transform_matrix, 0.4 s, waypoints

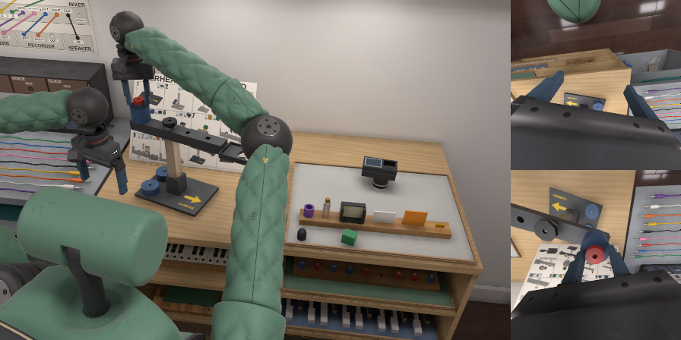R 672 401 308, 1 -1 -100, -52 86 -1, 43. L 393 300 237, 0 0 -100, 0 100 0, 110. Base. Camera -276 -446 966, 72 36 -59, 45 -89 2
right matrix: -0.855 -0.518 0.007 0.672 -0.518 0.855 -0.009 0.401 -0.001 -0.012 -1.000 0.308; gripper: 0.043
left matrix: -1.000 0.000 -0.002 0.393 0.000 1.000 0.000 0.300 0.002 0.000 -1.000 0.237; gripper: 0.110
base: 0.000 0.000 0.000

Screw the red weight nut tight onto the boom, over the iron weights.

right matrix: -0.864 -0.503 0.005 0.672 -0.503 0.864 -0.010 0.401 0.001 -0.011 -1.000 0.309; gripper: 0.021
